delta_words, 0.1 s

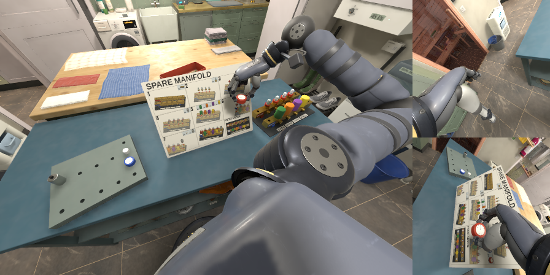R 130 313 428, -1 100 0, -99 -1 10, 30, tips 15 23 124, 24 68 125, 7 69 125, -11 43 56, -22 41 51. L -568 287 -297, 0 100 0, 96 0 -27, 96, tips 15 12 123, 21 -106 124, 4 -106 125, -13 -107 122, -28 -104 102. Base. Head -45 52. Camera 526, 0 79 61, 100 0 0

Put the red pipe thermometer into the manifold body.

R right 48 up 6 away 22 cw 3 tipright 1 close 15t502521494i498490497m500490497r500500500l501500500 L right 0 B500500500
